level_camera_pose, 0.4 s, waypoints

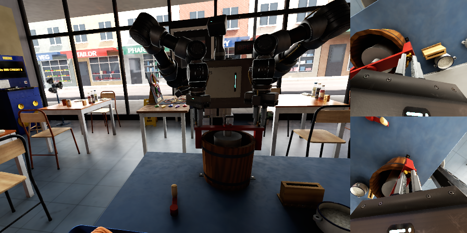R 87 226 723, 0 100 0, -50 0 87, 14. L 326 225 679, 0 100 0, 70 0 -71, 15. Base. Camera 482, -1 26 97, 100 5 0
R522557431500600500450500587014 L581556420500600500570500429015 B500500500

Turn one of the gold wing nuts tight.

R522556431500600500462500593044 L582557420500600500560500420044
